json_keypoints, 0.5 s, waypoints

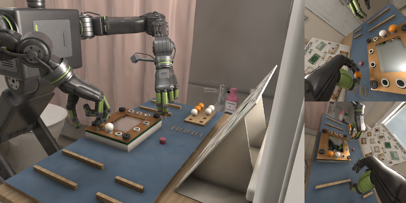R 452 -212 138, -1 0 -100, 58 82 -1, 37, tips 15 21 124, 24 73 125, 6 73 125, -10 40 66, -21 39 59. L 533 67 100, 13 7 -99, -46 89 0, 15, tips 15 -31 124, 24 -61 125, 7 -62 126, -10 -42 56, -22 -41 51. Base. Camera 894 -661 423, -46 82 -34, 87 50 3
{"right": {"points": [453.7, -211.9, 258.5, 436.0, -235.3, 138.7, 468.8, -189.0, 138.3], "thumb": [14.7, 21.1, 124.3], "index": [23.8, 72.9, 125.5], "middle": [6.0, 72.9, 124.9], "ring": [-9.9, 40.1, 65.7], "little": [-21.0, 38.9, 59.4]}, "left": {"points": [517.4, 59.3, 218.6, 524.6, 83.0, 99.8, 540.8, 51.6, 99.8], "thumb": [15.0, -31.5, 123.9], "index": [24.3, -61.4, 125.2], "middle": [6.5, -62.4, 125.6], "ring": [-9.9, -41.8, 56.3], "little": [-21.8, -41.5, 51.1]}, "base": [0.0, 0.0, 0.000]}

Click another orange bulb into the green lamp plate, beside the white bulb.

{"right": {"points": [453.9, -212.4, 258.2, 436.0, -235.9, 138.4, 469.0, -189.2, 137.9], "middle": [6.0, 73.2, 124.9], "ring": [-10.0, 40.0, 64.9], "little": [-21.4, 38.9, 59.3]}, "left": {"points": [451.5, -53.3, 216.4, 473.6, -34.9, 99.5, 480.2, -53.8, 99.5], "thumb": [18.1, -50.5, 117.9], "index": [22.3, -51.4, 122.2], "middle": [5.3, -50.3, 120.6], "ring": [-9.9, -43.5, 55.5], "little": [-21.3, -40.8, 51.0]}}
